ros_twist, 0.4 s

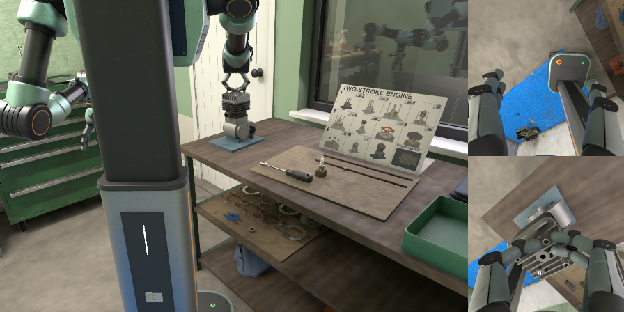R 670 -225 238, 0 0 -100, 20 -98 0, 13, tips 0 -15 130, 12 15 131, -12 14 130. L 277 254 132, 0 0 -100, 0 -100 0, 126, tips 0 75 145, 12 -74 147, -12 -74 147. Base. Camera -784 -250 540, 92 3 -40, 2 -100 -2

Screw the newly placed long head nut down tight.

right_twist: {linear: {x: 0.009, y: -0.008, z: 0.001}, angular: {x: -0.01, y: -0.02, z: 2.15}}
right_gripper: {position: 0.013}
right_thumb: {thumb_x: 0.000, thumb_y: 0.000, thumb_z: 0.000}
right_index: {index_x: 0.000, index_y: 0.000, index_z: 0.000}
right_middle: {middle_x: 0.000, middle_y: 0.000, middle_z: 0.000}
left_twist: {linear: {x: 0.000, y: 0.000, z: 0.000}, angular: {x: 0.00, y: 0.00, z: 0.00}}
left_gripper: {position: 0.126}
left_thumb: {thumb_x: 0.000, thumb_y: 0.000, thumb_z: 0.000}
left_index: {index_x: 0.000, index_y: 0.000, index_z: 0.000}
left_middle: {middle_x: 0.000, middle_y: 0.000, middle_z: 0.000}
cmd_vel: {linear: {x: 0.000, y: 0.000}, angular: {z: 0.000}}
